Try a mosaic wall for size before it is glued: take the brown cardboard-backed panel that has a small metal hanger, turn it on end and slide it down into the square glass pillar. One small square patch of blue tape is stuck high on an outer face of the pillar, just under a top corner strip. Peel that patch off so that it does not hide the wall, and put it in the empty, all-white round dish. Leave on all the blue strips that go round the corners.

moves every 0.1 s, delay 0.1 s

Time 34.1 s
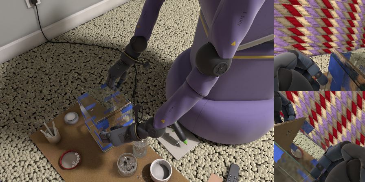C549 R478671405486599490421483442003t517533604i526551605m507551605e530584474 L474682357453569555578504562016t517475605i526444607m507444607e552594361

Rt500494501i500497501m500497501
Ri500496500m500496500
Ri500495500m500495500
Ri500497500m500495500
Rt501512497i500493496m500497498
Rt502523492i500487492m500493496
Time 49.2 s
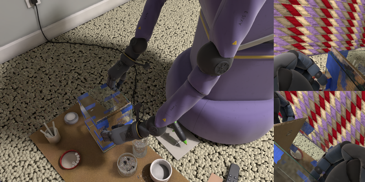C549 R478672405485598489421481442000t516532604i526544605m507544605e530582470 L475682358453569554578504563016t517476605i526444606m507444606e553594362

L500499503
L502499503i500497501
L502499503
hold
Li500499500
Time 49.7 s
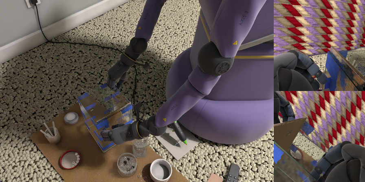C549 R478672405485598488421481442000t516532604i526544605m507544605e530582470 L475682359452569554578504563019t517476605i526441607m507441607e554594362

hold
Lt500499500i500501500
L499499501502495497500t501493498i500505498m500505498
L498499501503490494500t502484495i500510496m500510496
L498498500504488492500t503477491i500513495m500513495
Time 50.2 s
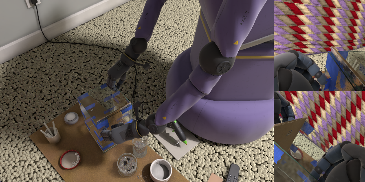C549 R478672405485598488421481442000t516532604i526544605m507544605e530582470 L475682359452569553575500567012t517473605i526445606m507445606e555595363

L498497499504488493500t503476489i500513494m500513494
L499497499502492496500i500511496m500511496
Lt501489495i500508497m500508497
Lt499515506i500494503m500497503
Lt500505503i500499501m500499501
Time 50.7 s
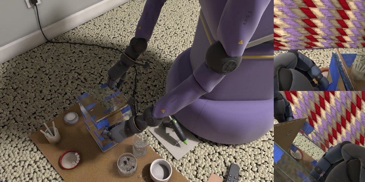C549 R478672405485598489421481442000t516532604i526544605m507544605e530582470 L474682359451571550564491576000t517458600i526453604m507453604e560595364

L500499500500500500500t501500501i500501500m500501500
L501499501500499499500t500498499i500501499m500501499
L502499502501498499500t500504501i500498501m500498501
Lt499509503i500496502m500496502
Lt499509503i500496502
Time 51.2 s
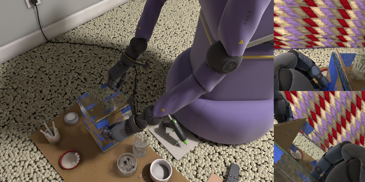C549 R478672405485598488421481442000t516532604i526544605m507544605e530582470 L474682359450571549563490577000t517464603i526451605m507451605e560595365

L501499500i500496501m500497501
Li500496501
hold
L500499501499503501500
L501499502498505503500
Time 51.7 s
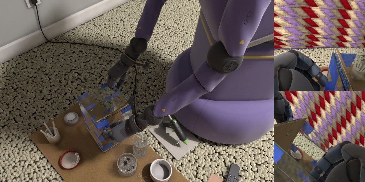C549 R478672405485598488421481442000t516532604i526544605m507544605e530582470 L475682359450571550563490577009t516472606i526447606m507447606e561595365

L500499502
hold
L499499500500501500500
L499499499
L499499498i500499501
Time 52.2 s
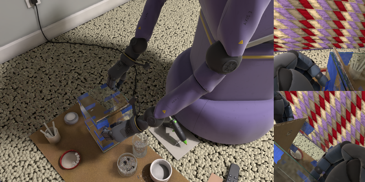C549 R478672405485598488421481442000t516532604i526544605m507544605e530582470 L475682360451571551567493574010t516472606i526447606m507447606e560595365

hold
hold
hold
L502500499
L503500498
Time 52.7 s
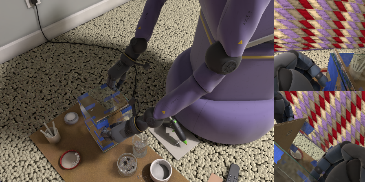C549 R478672405485598488421481442000t516532604i526544605m507544605e530582470 L474682359451571551567493574010t516472606i526447607m507447607e560595364

Li500500501
L502500498i500501500
hold
hold
L500499500
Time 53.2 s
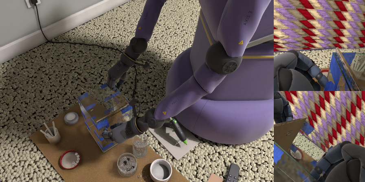C549 R478672405485598488421481442000t516532604i526544605m507544605e530582470 L475682358451571551567493574009t516472606i526447607m507447607e560595364

hold
hold
L500499501
hold
hold
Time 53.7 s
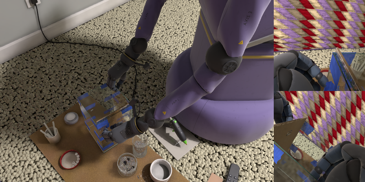C549 R478672405485598488421481442000t516532604i526544605m507544605e530582470 L475682358451571551567493574009t516472606i526447607m507447607e560595364

hold
L502499500
L505499499
L507499498
L507499498
